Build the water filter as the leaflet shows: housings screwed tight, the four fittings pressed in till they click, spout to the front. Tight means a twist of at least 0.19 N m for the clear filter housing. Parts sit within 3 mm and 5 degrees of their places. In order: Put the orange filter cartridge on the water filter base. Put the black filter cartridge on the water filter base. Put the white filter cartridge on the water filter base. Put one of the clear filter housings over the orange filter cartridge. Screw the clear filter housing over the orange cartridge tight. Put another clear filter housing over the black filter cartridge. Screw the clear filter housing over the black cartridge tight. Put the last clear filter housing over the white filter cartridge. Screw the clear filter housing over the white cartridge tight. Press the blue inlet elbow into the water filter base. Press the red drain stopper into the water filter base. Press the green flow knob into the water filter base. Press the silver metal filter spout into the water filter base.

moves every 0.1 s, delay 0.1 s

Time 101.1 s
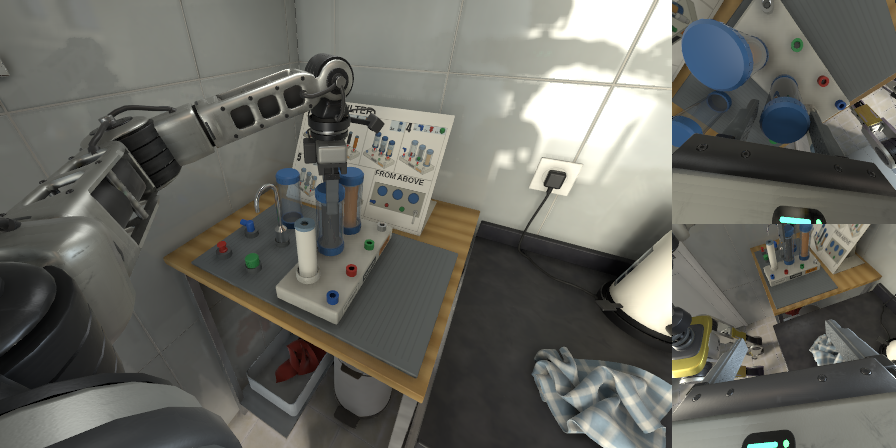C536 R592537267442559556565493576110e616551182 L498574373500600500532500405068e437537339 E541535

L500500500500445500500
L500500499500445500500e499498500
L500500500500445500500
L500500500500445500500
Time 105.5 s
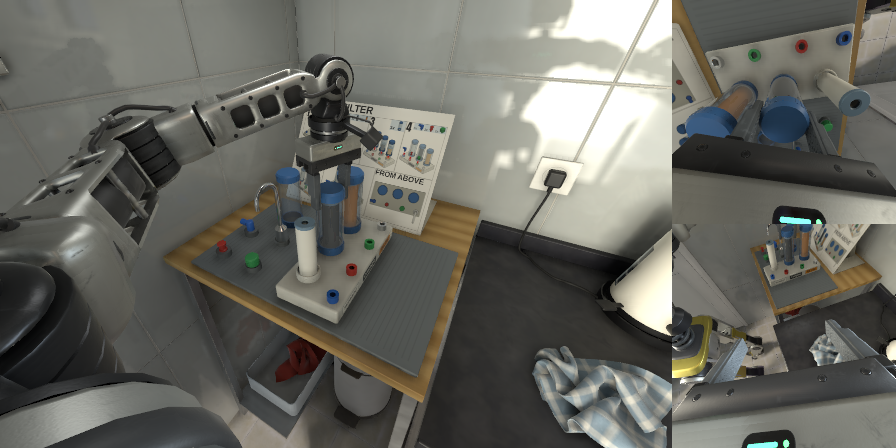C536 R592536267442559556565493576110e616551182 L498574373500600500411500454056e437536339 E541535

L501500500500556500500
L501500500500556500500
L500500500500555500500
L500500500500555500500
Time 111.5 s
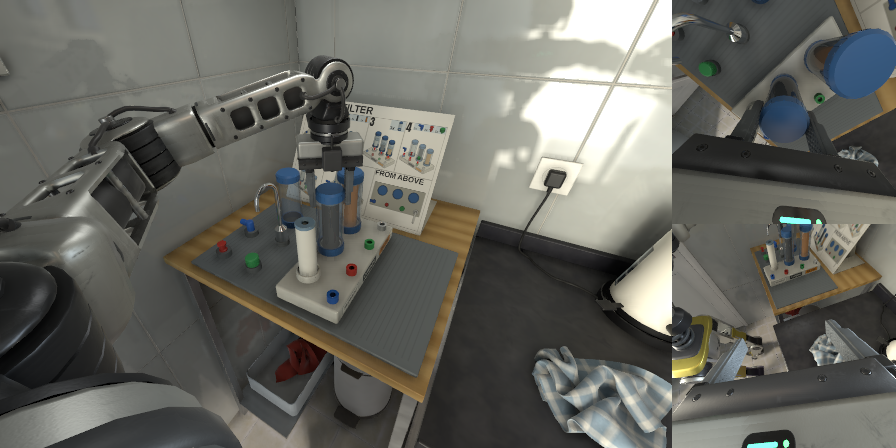C536 R592536267442559556565492576110e616551182 L498575373500600500600500494056e437537339 E541535

L500500501500551500500
L501500501500552500500
L501500501500552500500
L501500501500552500500e499497500
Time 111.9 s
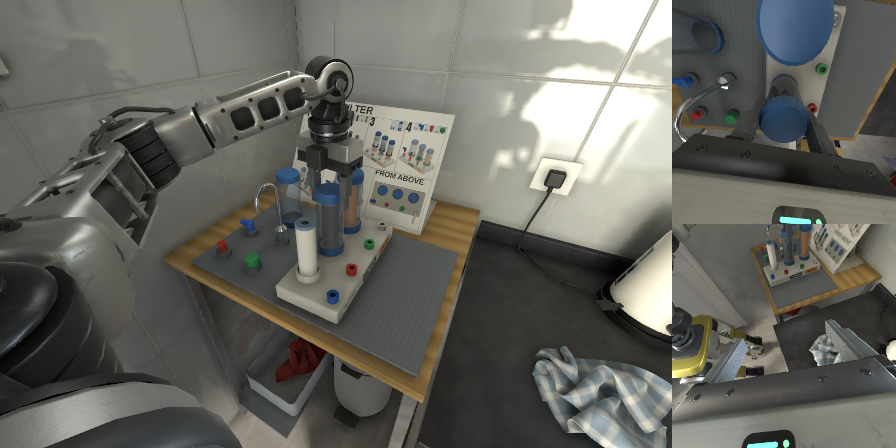C536 R592536267442559556565492576110e617551182 L498575373500600500568500426056e437537339 E541535

L501500501500552500500
L501500501500552500500
L501500501500552500500
L501500501500552500500
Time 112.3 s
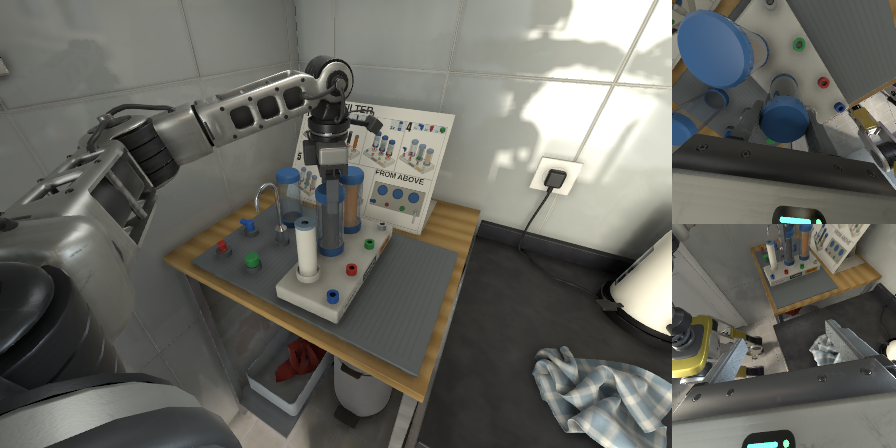C536 R592536267442559556565493576110e616551182 L498575373500600500497500400056e437536339 E541535

L501500501500551500500
L501500500500551500500
L501500500500551500500
L501500500500536500500
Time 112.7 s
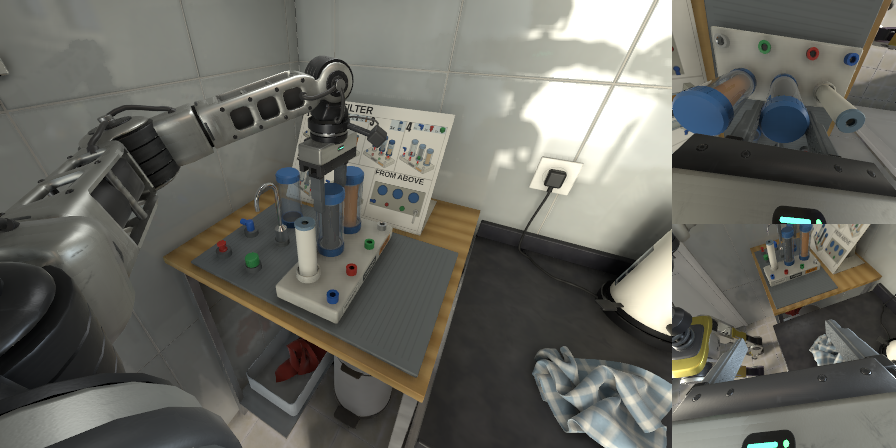C536 R592536267442559556565493576110e616551182 L498575373500600500430500428057e437537339 E541535

L501500500500517500500
hold
L501500500500504500500
hold
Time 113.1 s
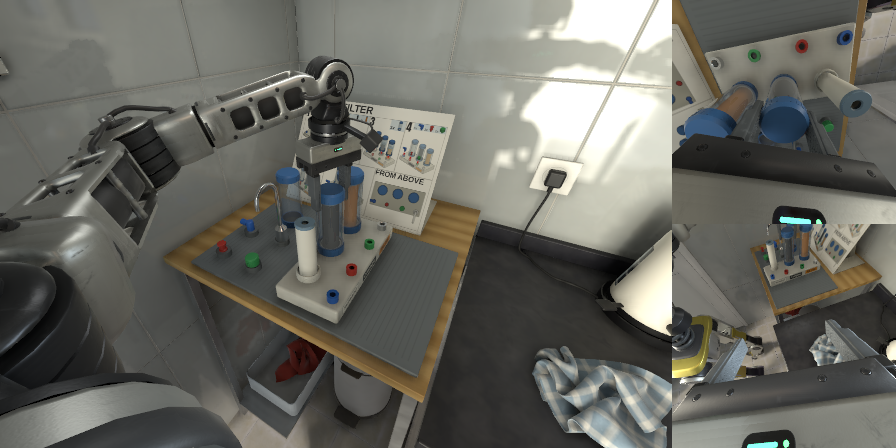C536 R592536267442559556565492576110e616551182 L498575373500600500422500438056e437537339 E541535

L500500500500503500514
hold
hold
hold
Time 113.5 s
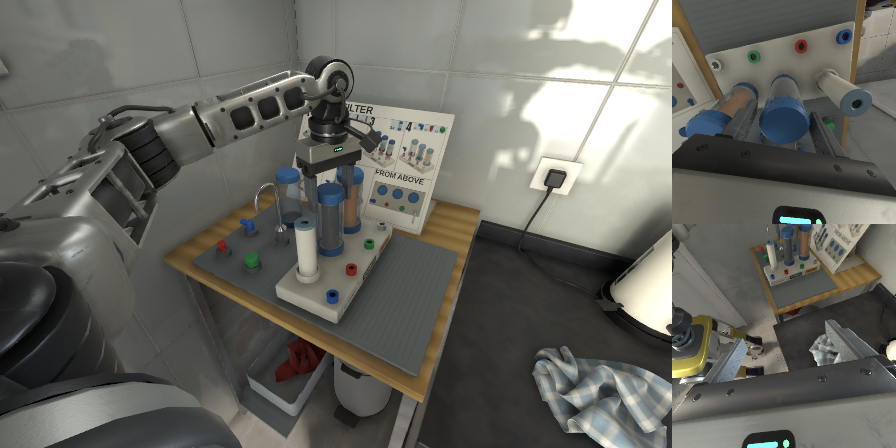C536 R592536267442559556565493576110e616551182 L498575373500600500421500439070e437537339 E541535

L500500501500499500500
L500497501500485500500
L500493500500467500500
L500491499500457500500e500495501
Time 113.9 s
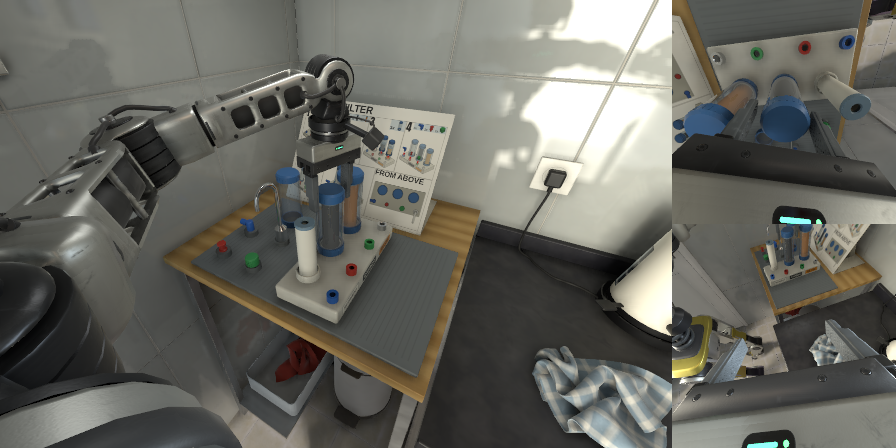C536 R592536267442559556565493576110e616551182 L498573373500600500437500422070e437536339 E541535

L500490500500455500500e501494500
L500490500500454500500e502494500
L500490500500454500500e502498501
L500491500500454500500e501499500
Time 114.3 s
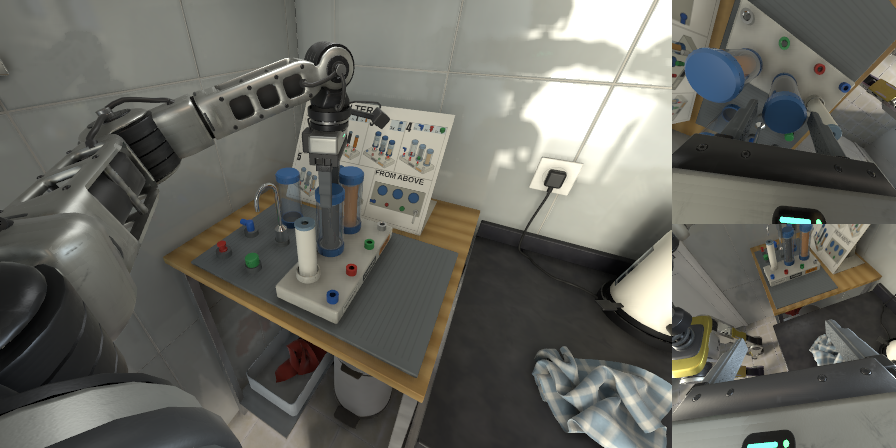C536 R592536267442559556565493576110e616551182 L498569373500600500501500400070e438534339 E541535

L500491500500455500500e501498500
L500491500500455500500e501497500
L500490500500456500508e501497500
L498489502501468499500
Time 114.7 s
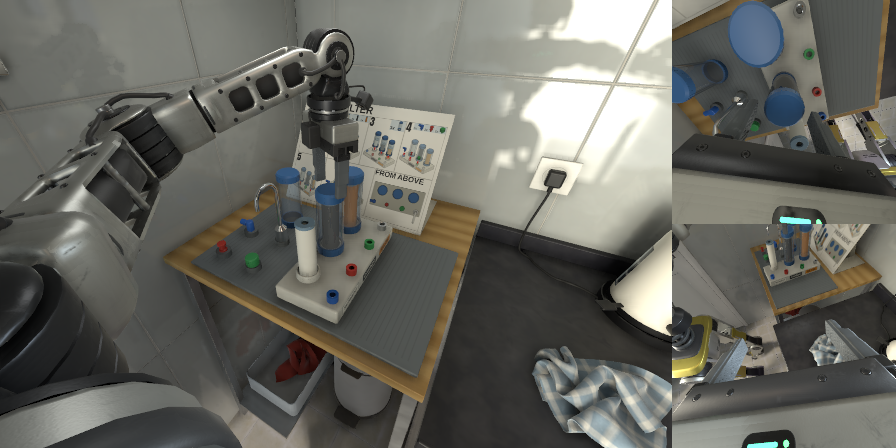C536 R592536267442559556565493576110e616551182 L498565373500600500568500426078e438533339 E541535

L495487506503484498500
L489488512507492496500
L483492517510492495500
L479496520511489494500
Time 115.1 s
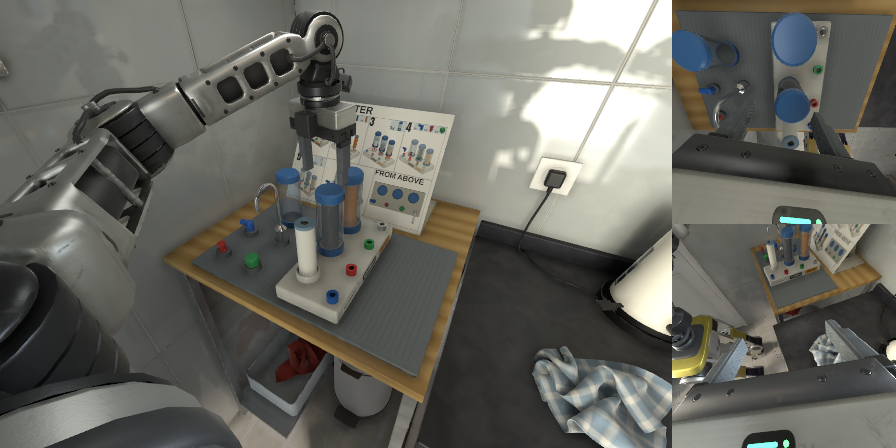C536 R592536267442559556565493576110e616551182 L493560378505599510577503436078e433532338 E541535

L479499521512488493500
L478500522513489493500
L478500522513489493500
L478500522512488493500
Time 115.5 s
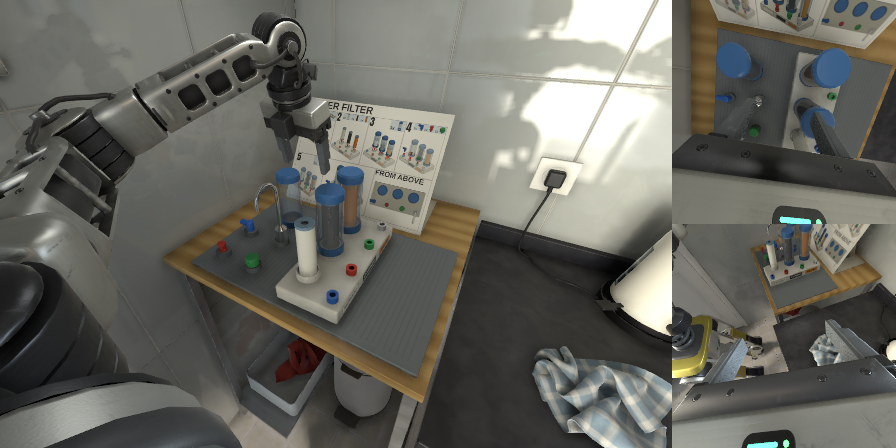C536 R592536267442559556565493576110e616551182 L484560387511595529587504451078e423534332 E541535

L478501522512488493500
L478503522512489493500
L479504522512489493500
L482508522511491495500
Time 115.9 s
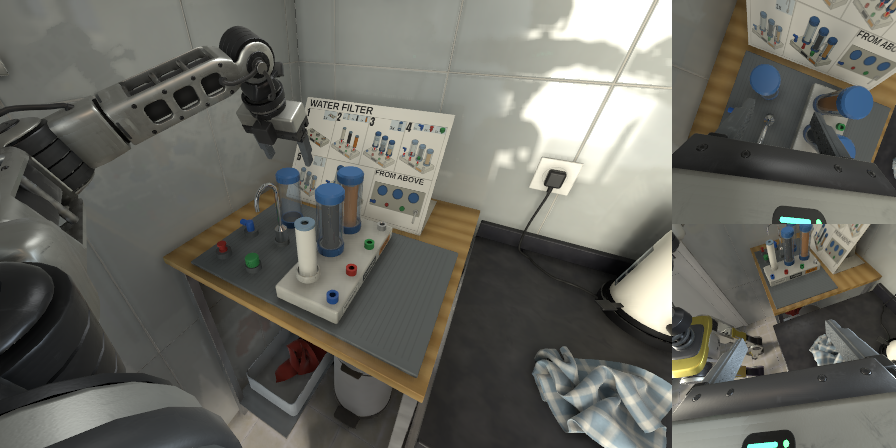C536 R592536267442559556565493576110e616551182 L475561397514587548595502468078e414535326 E541535

L486513521509493496500
L492516518505495497500
L497517514503497498500
L499512508
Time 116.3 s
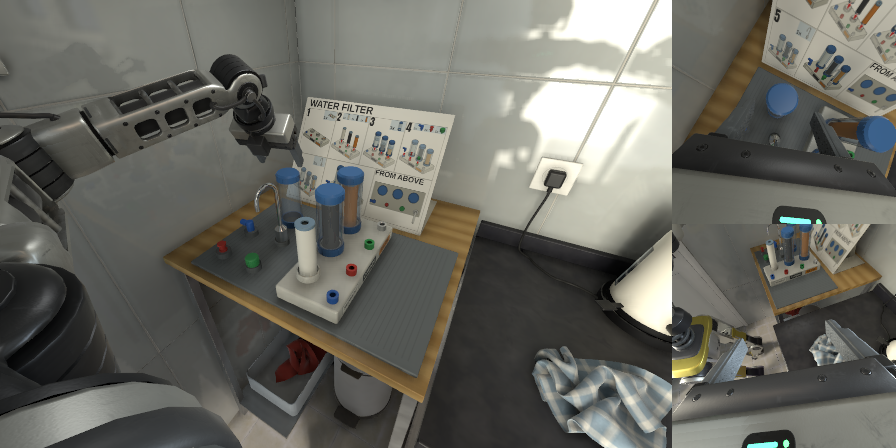C536 R592536267442559556565493576110e616551182 L470569405514581557597500476078e411536324 E541535

L500506503
hold
hold
hold
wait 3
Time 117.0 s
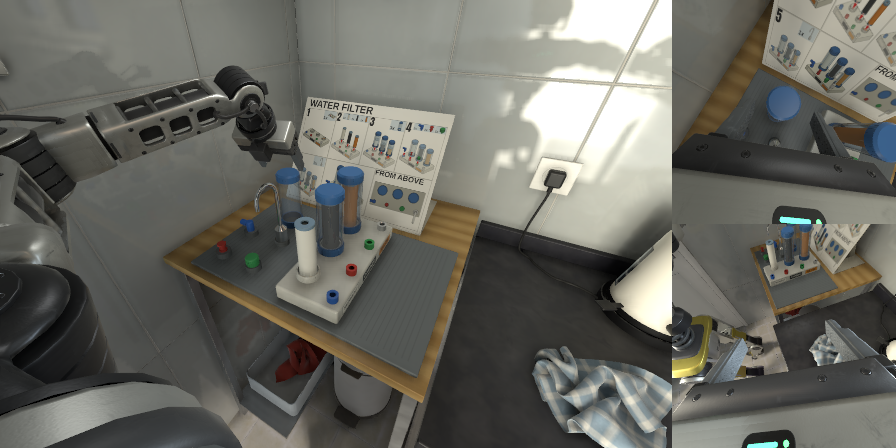C536 R592536267442559556565493576110e616551182 L471569406514581557597500476078e412536325 E541535

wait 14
L501510505
L502520511
L504524514
L503523513
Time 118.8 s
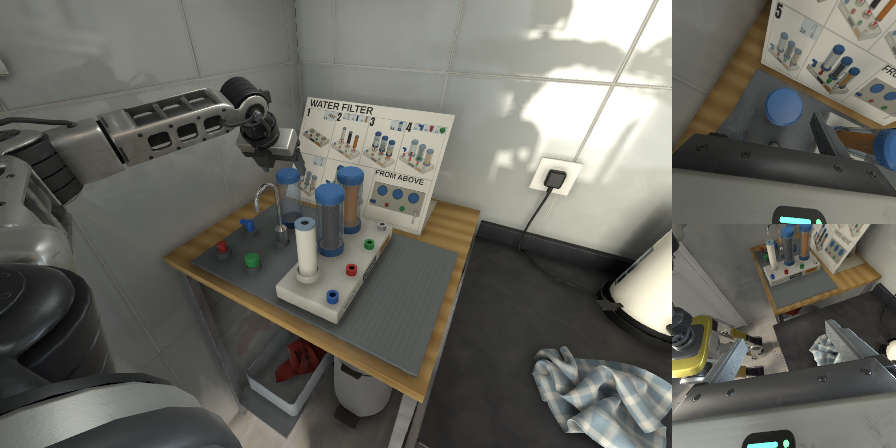C536 R592536267442559556565493576110e616551182 L471576409514581557597500476078e414537326 E541535

L502519510
L501513507
L501507503
L501502501
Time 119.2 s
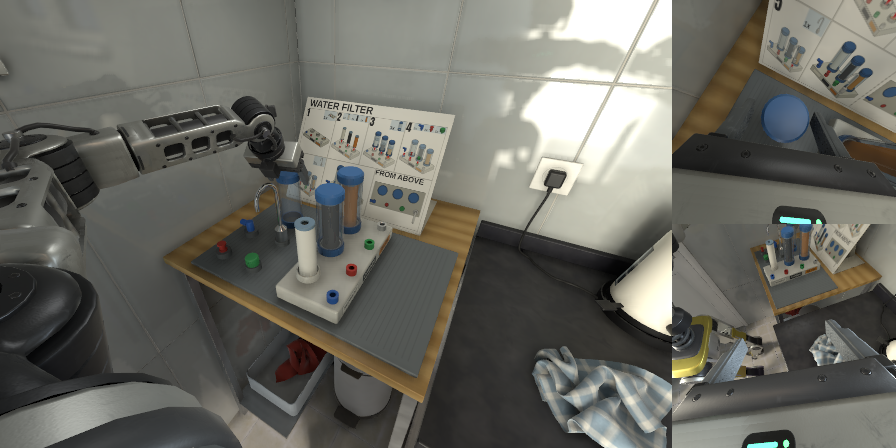C536 R592536267442559556565493576110e616551182 L472582413514581557597500476078e416538328 E541535

hold
L500499500500499500460
L500500500500499500460
L500500500500500500460
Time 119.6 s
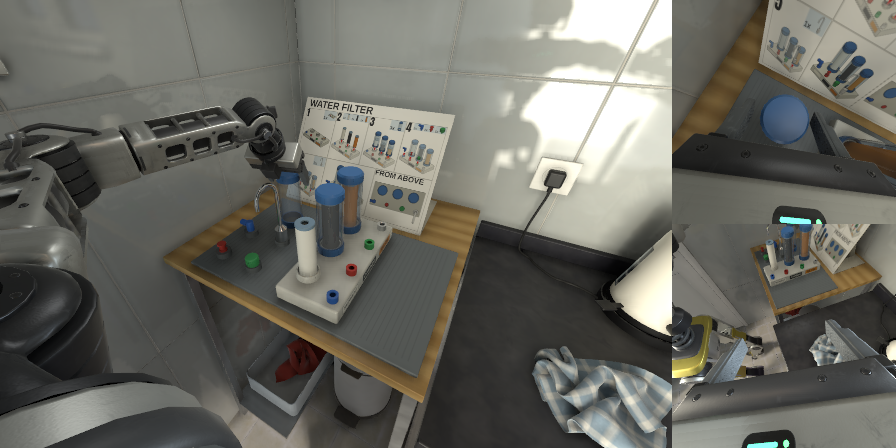C536 R592536267442559556565493576110e616551182 L472582413514581557597500477056e416539328 E541535

L499500500500500500460
L499500500500500500490
L500500500500500500490
L500500500500500500490
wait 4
L500486500
L500471499
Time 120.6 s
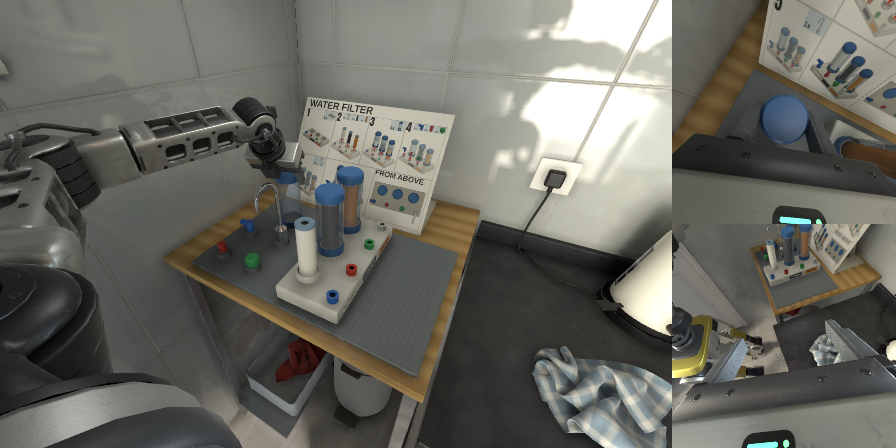C536 R592536267442559556565493576110e616551182 L472582413514581557597500477056e416538328 E541535

L501457497500501500500
L502451495500502500500
L503450492500503500500
L504454489500505500500
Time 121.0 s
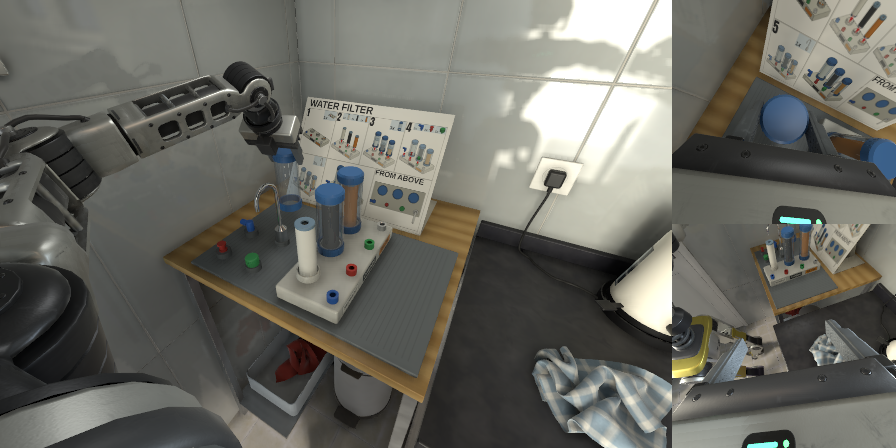C536 R592536267442559556565493576110e616551182 L473563411515581557597500475056e417536329 E541535

L506459485500506500500e501491499
L506464481500507500500
L507469477500509500500
L508473473500511500500
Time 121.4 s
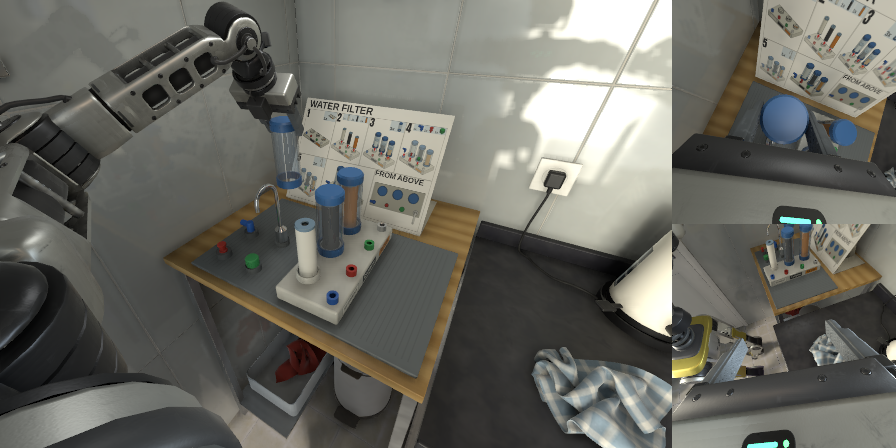C536 R592537267442559556565493576110e616551182 L475546404520581555594500465056e417533328 E541535

L510478469500512500500
L511483465500513500500
L512486459500516500500
L514487454500518500500
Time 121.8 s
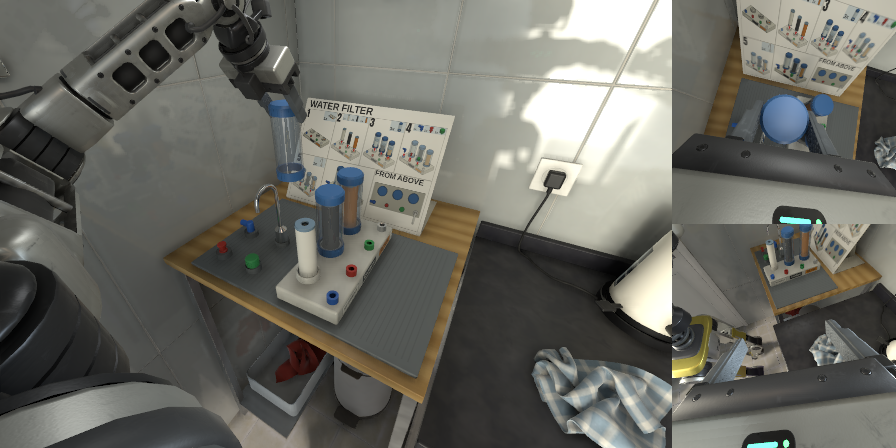C536 R592537267442559556565493576110e616551182 L480537387532581550584501445056e413532326 E541535

L515488451499519500500
L515490451499519500500
L513494454499518500500
L512499459500516499500
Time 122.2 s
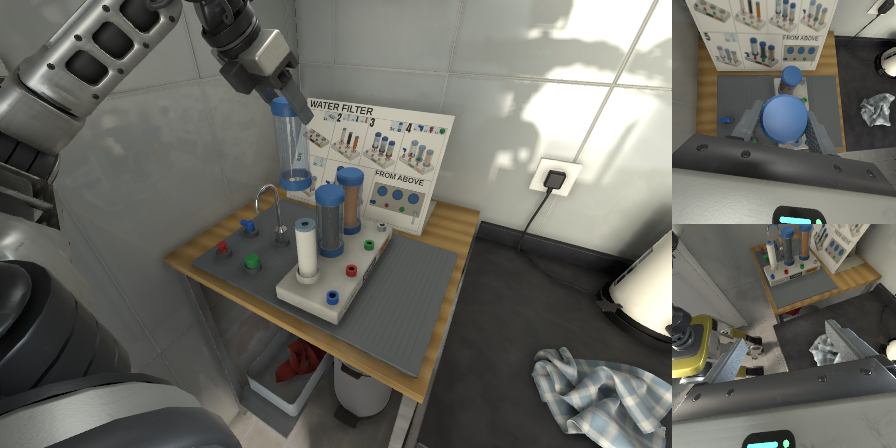C536 R592537267442559556565493576110e616551182 L486533369543581540568501427056e409532322 E541535

L510506467500513499500
L507513475499510500500
L505518485499506500500e492505491
L502519493e492504492
